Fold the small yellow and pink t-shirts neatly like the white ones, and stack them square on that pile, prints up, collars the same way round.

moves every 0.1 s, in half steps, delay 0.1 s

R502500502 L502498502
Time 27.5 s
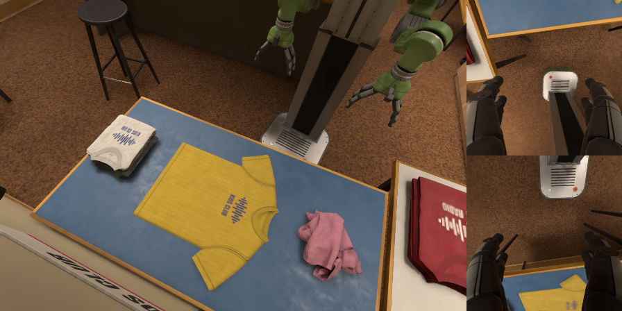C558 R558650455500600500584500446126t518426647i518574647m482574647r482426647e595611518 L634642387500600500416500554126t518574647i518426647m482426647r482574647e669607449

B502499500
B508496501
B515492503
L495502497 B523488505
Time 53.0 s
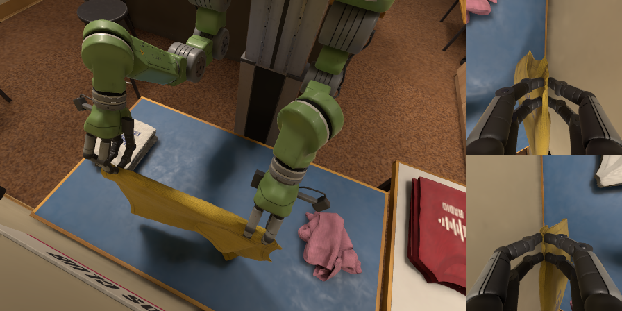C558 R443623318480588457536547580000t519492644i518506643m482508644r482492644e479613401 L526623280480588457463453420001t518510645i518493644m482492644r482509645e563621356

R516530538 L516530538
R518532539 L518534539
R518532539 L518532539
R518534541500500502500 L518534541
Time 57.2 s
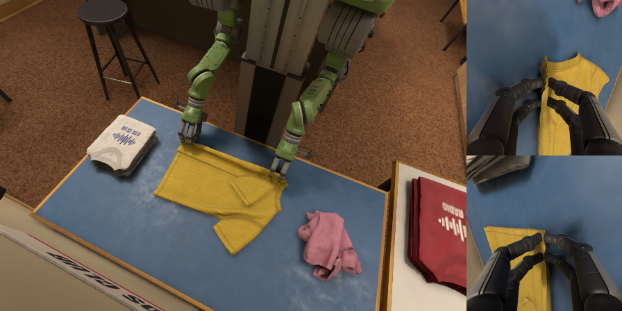C558 R473693385478585451535553577000t519492644i518506643m482508644r482492644e511636488 L557692348478585452465447423001t518510645i518493643m482492644r482509645e614642441

R498502498
hold
Re504536499
Re502536498 L500500500
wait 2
Rt500521488i500473483m500470482r500530481
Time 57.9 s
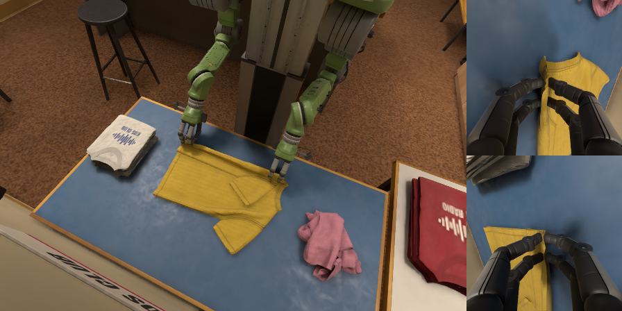C558 R472694385478585451535553577000t519492644i518506643m482508644r482492644e511637487 L557693347478585452465447423001t518510645i518493643m482492644r482509645e613643441

Rt500518490i500476486m500474485r500527484 L500500498502500500500t500480490i500526485m500527484r500471483
R500500498502500498500t500514493i500481490m500479489r500522488e501510496 Lt500484492i500521489m500522488r500476487
R500498498t500512494i500484492m500482491r500519490e501514496 Lt500486494i500519491m500520490r500478489e496504501
R500498500502500498500t500508497i500489496m500487495r500514494e501512496 L498500498502500498500t500490496i500513494m500514494r500484493
Rt500499500i500501501m500499500r500502499e501510496 Lt500499499i500501499m500502499r500497498e497502493
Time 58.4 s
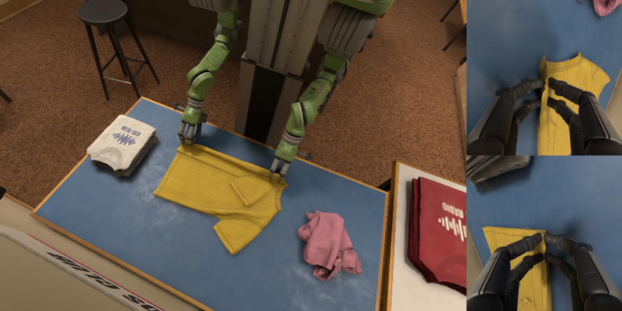C558 R473694385478585452535552578000t519491645i518506643m482508644r482492644e511638487 L557693347478585453465448422001t518510645i518493644m482492644r482509645e612643441

R500498500502500498500t500492502i500511503m500509502r500492502 Lt500506501i500491502m500491502r500508501
Rt500494502i500510503m500508502 L500500500502500500500t500505501m500492502r500507501
R500496500502500498500t500489501i500514502m500514502r500487501 Lt500510502i500486503m500486502r500513502
R500496500504500499500t500497500i500505501m500505501r500495501e497512495 L500498500502500498500t500504501i500494502m500494501r500505501e498498500
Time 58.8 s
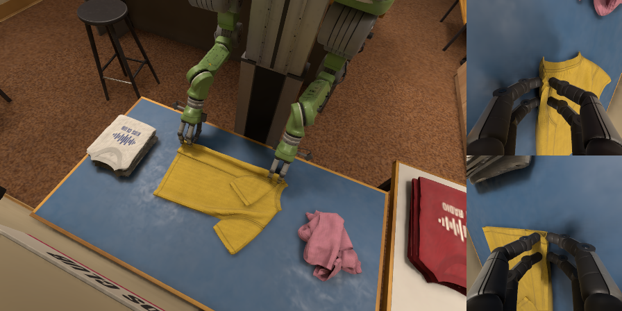C558 R473693385479586453535551578012t519485646i518513646m482513646r482487646e512640486 L557693347479586454464449422011t518515646i518487645m482487646r482513646e612644440

R500492500507500497500t500495499i500506500m500506500r500494500e496516491 L500494500505500497500t500506500i500494500m500494500r500506500e496502489
R502486502509500496500t500498500e497512487 L500486502509500496500t500502500i500498500m500498500r500502500
R503474507509500496500t500496500i500504500m500504500r500496500e497510485 L501474504511500496500t500504500i500496500m500497500r500504500
R505466507511500496500i500503500r500497500e494514482 L503466507511500496500
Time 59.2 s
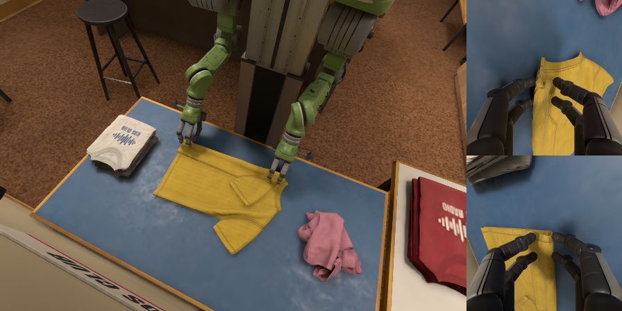C558 R473691385481588457536547580026t519479646i518521646m482521646r482479646e511642484 L557691348480588457464453420026t518521647i518479646m482479647r482521646e610644439

R505468507509500496500t500498500m500502500e494514480 L502466509509500496500m500498500e491506484
R503474505507500495500e495510483 L503474507507500497500e493508486
R502486502e498506489 L502486502r500501500
Re499502496
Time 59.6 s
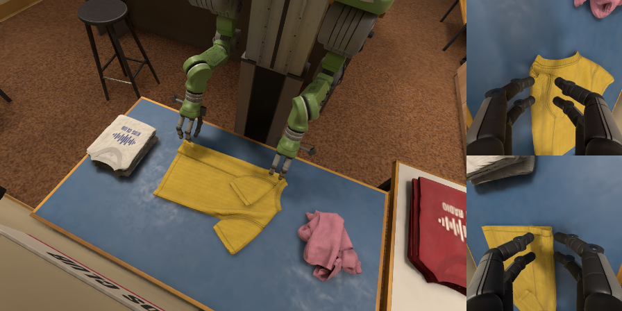C558 R474685387483591462538541583031t519477646i518524646m482523646r482476646e510644481 L558685349482591463463459417031t518524647i518477647m482477647r482523647e608645436

hold
hold
R495492487504498499500t500499500i500501500m500501500r500499500e490518471 L490492488505500497500t500501500i500499500m500499500r500501500
R489480473511496498500t500497500i500503500m500503500r500497500e480534439 L481480472509500494500t500502500i500497500m500498500r500502500
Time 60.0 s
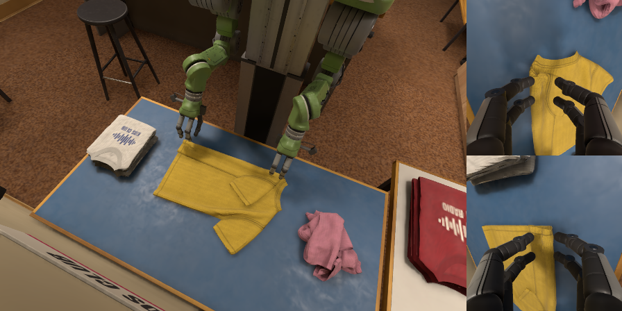C558 R474684387484591463538540583031t519476646i518524646m482524646r482476646e510644481 L558684349483591463462460417031t518524647i518476647m482476647r482524647e608645436

R480470457515496495500 L471470455514500491500t500502500m500497500
R477466444520496492500t500497500i500503500m500503500r500497500 L463466443519500490500t500502500r500502500
R476470438522496490500m500502500r500498500 L456470436520500490500t500503500i500498500m500497500r500503500
R478476438520494490500 L454476435520498490500r500502500
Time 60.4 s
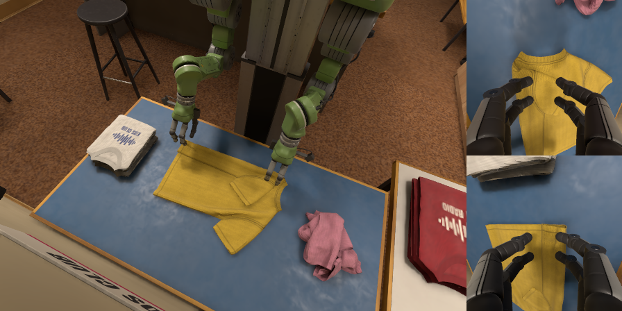C558 R470678378488596473536529589038t519473646i518527647m482527646r482473647e504650463 L551678340489596474460471413036t518526647i518474647m482474647r482526647e598649419

R479486443516496493500 L456486438518498494500
R481494443513498495500 L455494440513500495500
R483500443511498496500 L456502438511500496500
R481504443511500496500 L454504435509500496500
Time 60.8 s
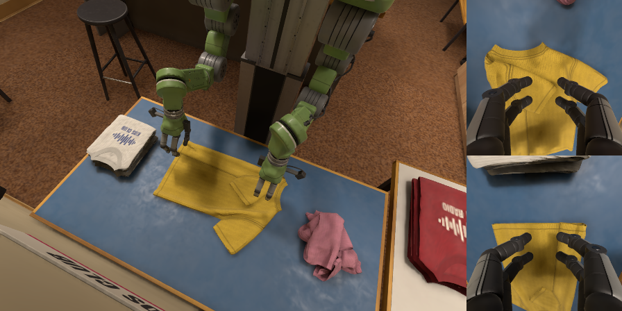C558 R466676365494599485535516592039t519472646i518528647m482528646r482472647e495648441 L542676326494599486459485410039t518528647i518473647m482472647r482528647e584647397

R480506441511500496500 L455506433509500496500
R480506441509500496500 L453508433509500496500
R479506443509498498500 L455508433509500496500
R481508447509498496500 L458510438509500496500
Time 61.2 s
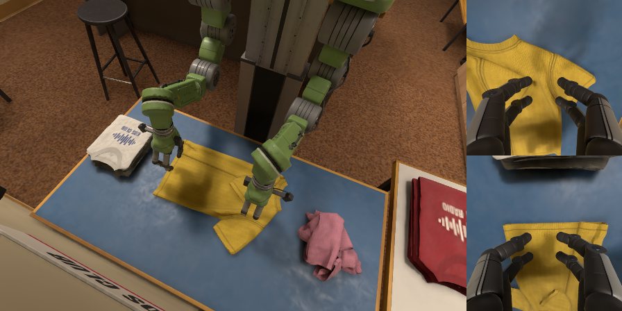C558 R461677352497600493535507593039t519472646i518528647m482528646r482472647e489644425 L532677311498600493459493409039t518528647i518473647m482472647r482528647e573643379

R482510449509500496500e478474440 L461512441509500498500e476492460
R482514451507500497500 L462516445507500497500e458484436
R483528456e488494469 L466530448e463496441
R484542462500500500500 L469544455502500500500
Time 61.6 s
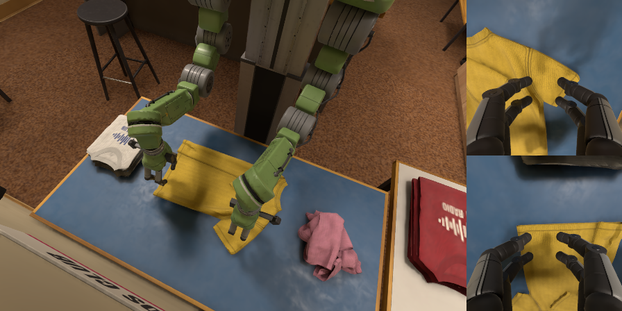C558 R457680341500600500534500594039t519472646i518528647m482528646r482472647e484639411 L523680299501600500459500409039t518528647i518473647m482472647r482528647e563638364

R488540469 L476546466
R492532480 L485538476
R498520491 L494524491
hold
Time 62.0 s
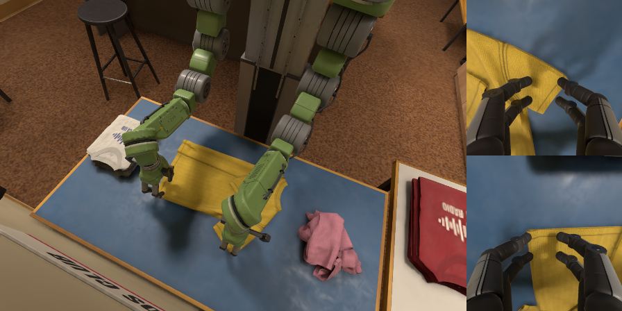C558 R454689335500600501535499594039t519472646i518528647m482528646r482472647e482640406 L518689291501600501459501409039t518528647i518473647m482472647r482528647e558639356

hold
hold
hold
hold
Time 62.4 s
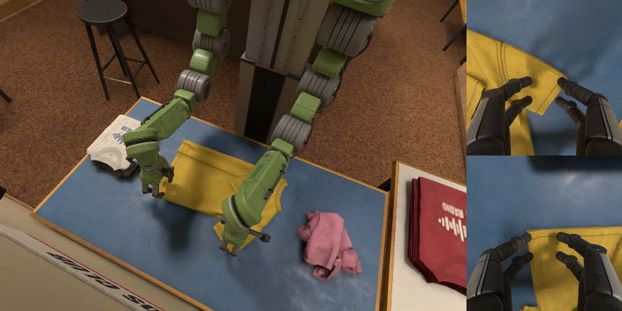C558 R455689335500600500535500594039t519472646i518528647m482528646r482472647e482641406 L518689292501600500459500409039t518528647i518473647m482472647r482528647e558639356

R500498502
R501498504 L504498503
hold
hold
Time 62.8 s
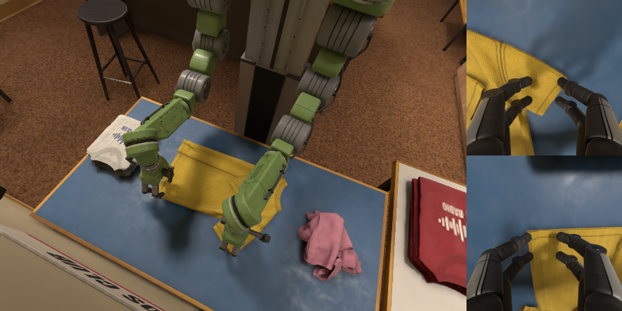C558 R455689335500600500535500594039t519472646i518528647m482528646r482472647e482641406 L519689292501600500459500409039t518528647i518473647m482472647r482528647e559639356

hold
hold
R500502500 L500502502t500499500m500501500
R502506500 L500506502i500501500r500499500
R502510498t500504499i500494499m500494499r500506499 L500510500t500495499i500507499m500506499r500494499
